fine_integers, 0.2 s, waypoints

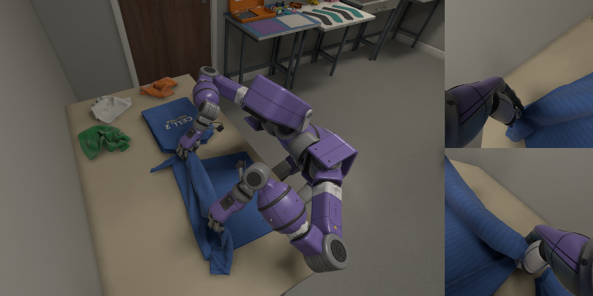R 468 -184 863, 2 1 -100, 99 14 2, 2, tips 11 46 121, 21 59 125, 4 67 128, -12 75 122. L 521 169 927, 3 0 -100, -100 0 -3, 0, tips 11 -49 120, 19 -58 125, 3 -57 126, -12 -51 122. Base. Camera 718 515 1697, -34 -59 -73, -88 48 2
46797,-18430,86253,20512,23654,266,184,1139,4634,12070,2059,5924,12516,396,6712,12776,-1195,7480,12165,52116,16929,92712,-22015,22098,-258,0,1103,-4866,12047,1930,-5766,12531,276,-5734,12592,-1242,-5100,12200,0,0,0

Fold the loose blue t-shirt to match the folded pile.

46283,-18284,86451,20556,23599,216,0,1975,7169,10569,1970,3631,11489,451,4812,11974,-1195,6871,12068,51949,16966,92811,-22009,22087,-283,0,1988,-7441,10495,1978,-3568,11519,456,-4554,12001,-1242,-5148,12197,-189,0,0
